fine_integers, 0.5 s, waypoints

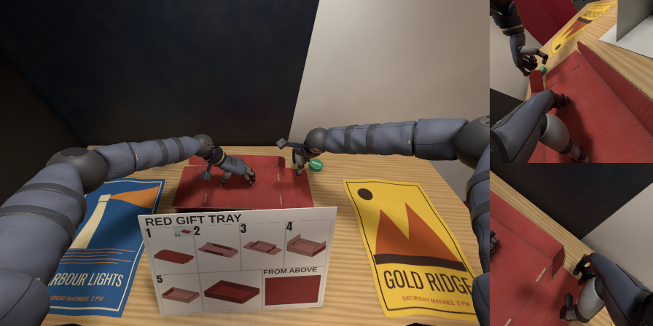R 607 -198 858, -17 1 -99, 98 -3 -17, 24, tips 16 20 106, 17 74 108, 6 44 74, -10 40 66, -21 39 60. L 566 30 817, 1 0 -100, -3 100 0, 96, tips 15 12 123, 21 -106 124, 4 -106 125, -13 -107 122, -28 -104 102. Base. Head 0 49. Camera 127 -1 1440, 66 0 -75, 0 -100 0
60738,-19794,85754,-21660,-20935,1798,2402,1626,1988,10624,1656,7428,10771,627,4352,7433,-985,4019,6621,-2125,3926,5984,56622,3038,81652,-535,31295,-55,9600,1523,1233,12298,2107,-10578,12419,404,-10634,12506,-1255,-10684,12157,-2811,-10441,10219,0,0,0,-11,8522

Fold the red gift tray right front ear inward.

61262,-20780,85347,-21663,-20929,1821,2380,1630,1982,10621,1655,7418,10760,614,4345,7450,-989,4020,6626,-2100,3927,5993,56384,3308,80846,-432,31411,414,9600,1496,1182,12340,2107,-10568,12423,538,-10051,12703,-1250,-10689,12155,-2811,-10441,10219,-17,-1,0,-11,8550
